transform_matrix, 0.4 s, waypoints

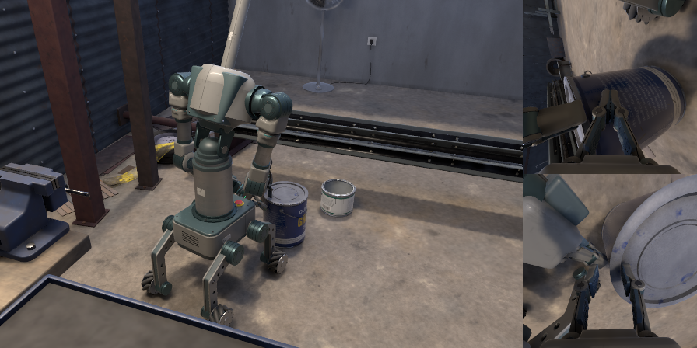R 374 -23 287, 12 -5 -99, 92 -36 13, 36. L 361 -21 229, 22 -83 -51, -14 49 -86, 0. Base. Camera -1263 -1096 1485, 73 49 -48, 56 -83 1
right matrix: 0.367 0.922 0.122 0.374 0.930 -0.363 -0.051 -0.023 -0.003 0.132 -0.991 0.287; gripper: 0.036
left matrix: -0.965 -0.143 0.219 0.361 -0.261 0.495 -0.829 -0.021 0.010 -0.857 -0.515 0.229; gripper: 0.000
base: 0.000 0.000 0.000

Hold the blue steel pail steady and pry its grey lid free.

right matrix: 0.375 0.919 0.122 0.374 0.927 -0.372 -0.049 -0.023 0.000 0.132 -0.991 0.287; gripper: 0.000
left matrix: -0.966 -0.138 0.218 0.362 -0.258 0.494 -0.830 -0.021 0.007 -0.858 -0.513 0.229
